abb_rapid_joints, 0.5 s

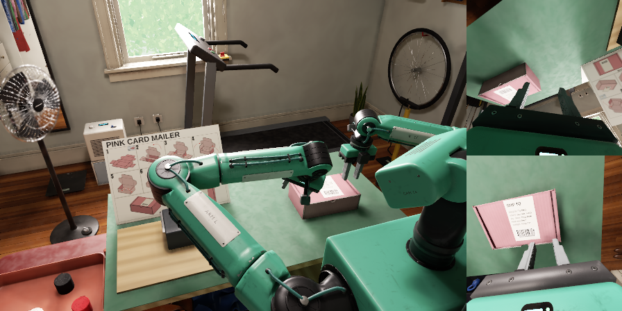R joints 97 47 -84 108 -81 94 -115, 552 -197 141, 2 8 -100, -4 -100 -8, 35. L joints 107 29 -86 127 78 -93 -120, 488 49 189, 50 -4 -86, 53 80 28, 60. Torso joints 576. Base. Camera -248 456 844, 81 -23 -54, -28 -96 -2
T_ROB_R: MoveAbsJ [96.6,46.9,-83.9,108.2,-81.0,94.2,-115.2], vmax, fine, tool0;
T_ROB_R: g_MoveTo 35.1;
T_ROB_L: MoveAbsJ [106.6,28.9,-86.3,126.8,78.1,-92.6,-120.0], vmax, fine, tool0;
T_ROB_L: g_MoveTo 59.9;
Set_torso [575.5];
Set_base [0.0,0.0,0.0];

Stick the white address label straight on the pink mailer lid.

T_ROB_R: MoveAbsJ [98.3,63.4,-78.7,107.1,-71.3,95.1,-130.8], vmax, fine, tool0;
T_ROB_R: g_MoveTo 70.3;
T_ROB_L: MoveAbsJ [106.5,29.0,-86.4,126.7,78.0,-92.4,-120.1], vmax, fine, tool0;
